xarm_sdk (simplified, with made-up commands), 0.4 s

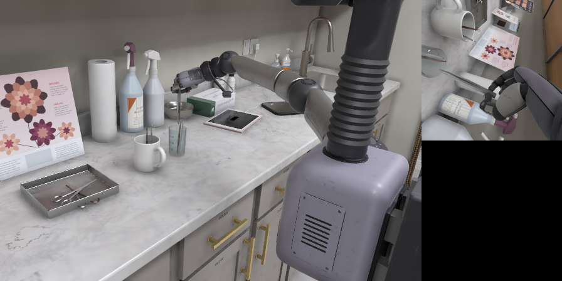R 710 -348 211, 74 -18 -65, 30 95 8, 2, tips 16 28 90, 15 47 92, 6 38 52, -9 37 46. Camera -106 578 558, 54 -75 -38, -79 -61 6
arm.set_servo_cartesian([710.0, -347.7, 210.9, 172.7, 49.1, 156.7])
arm.set_gripper_position(17)
arm.move_thumb(15.7, 28.4, 90.3)
arm.move_index(15.4, 47.0, 91.6)
arm.move_middle(5.8, 38.2, 52.2)
arm.move_ring(-8.6, 36.6, 46.4)

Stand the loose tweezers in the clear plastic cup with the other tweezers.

arm.set_servo_cartesian([708.7, -345.5, 140.2, 170.2, 51.3, 158.0])
arm.set_gripper_position(0)
arm.move_thumb(15.8, 33.3, 88.1)
arm.move_index(15.8, 41.9, 89.3)
arm.move_middle(5.8, 38.2, 52.1)
arm.move_ring(-8.5, 35.8, 46.8)
